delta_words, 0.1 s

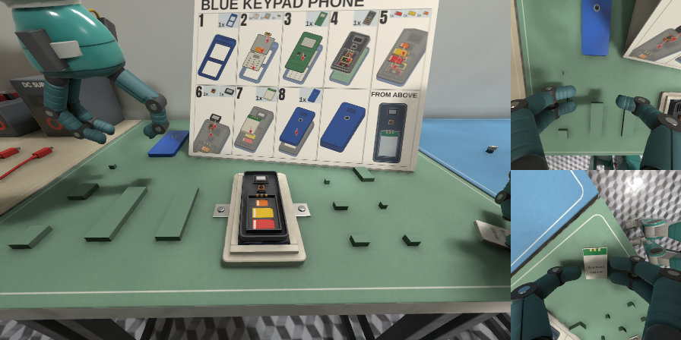R 292 175 128, -1 100 0, -56 0 -83, 36, tips 0 -28 129, 12 26 130, -12 26 130. L -190 112 255, 3 98 19, 100 -3 0, 52, tips 0 35 132, 12 -34 133, -12 -34 133. Base. Head 17 34. Camera 188, 0 56 83, 100 0 0

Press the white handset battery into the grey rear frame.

R down 10 near 1 tipaway 0 open 1t500500500i500500500m500500500 L down 1 open 1t500500500i500500500m500500500 B500500500
